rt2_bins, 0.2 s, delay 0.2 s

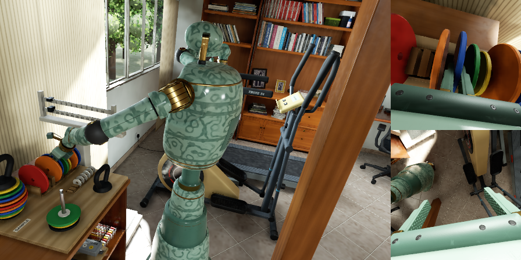R 85 -598 465, 0 0 -100, 0 -100 0, 110. L 609 310 120, 57 10 -81, 16 -99 -1, 10. Base. Camera -352 1074 853, 29 -87 -41, -92 -37 12

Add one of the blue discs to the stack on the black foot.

0 128 128 128 128 128 128 0 115 127 167 123 126 132 255 128 128 128
